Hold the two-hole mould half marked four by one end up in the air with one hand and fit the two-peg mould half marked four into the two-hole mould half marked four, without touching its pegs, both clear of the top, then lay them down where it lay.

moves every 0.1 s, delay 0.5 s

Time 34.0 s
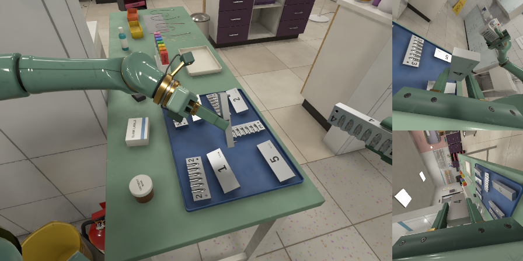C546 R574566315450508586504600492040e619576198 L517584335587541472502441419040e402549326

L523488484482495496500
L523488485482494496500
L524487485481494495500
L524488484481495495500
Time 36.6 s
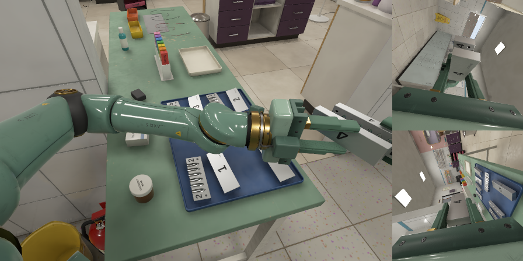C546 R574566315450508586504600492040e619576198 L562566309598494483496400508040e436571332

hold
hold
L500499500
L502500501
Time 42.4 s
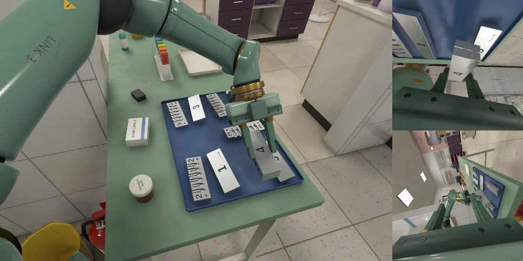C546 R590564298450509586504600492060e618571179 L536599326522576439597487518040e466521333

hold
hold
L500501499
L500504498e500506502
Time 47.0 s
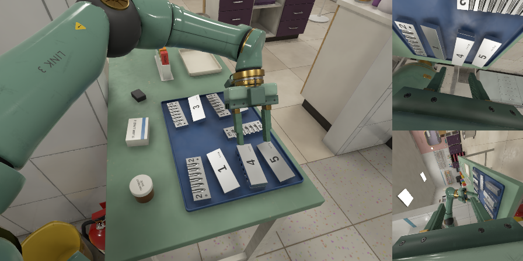C546 R590564298450509586504600492060e618571179 L532594333510576436599500515054e467529335

hold
hold
hold
hold
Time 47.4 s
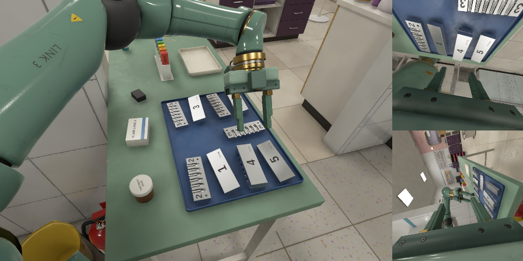C546 R590564298450509586504600492060e618571179 L532588336510576436599500515054e467527334

hold
hold
hold
hold
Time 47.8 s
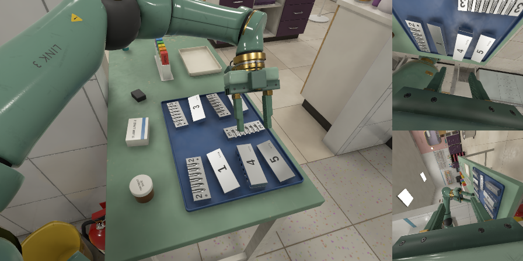C546 R590564298450509586504600492060e618571179 L532588336510576436599500515054e467527334

hold
hold
hold
hold
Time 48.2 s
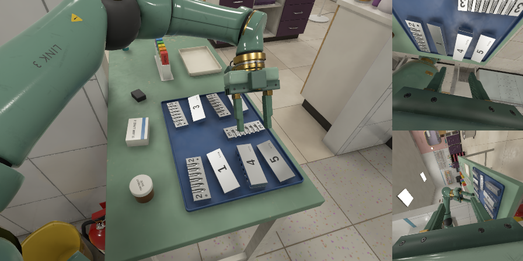C546 R590564298450509586504600492060e618571179 L532588336510576436599500515054e467527334

done
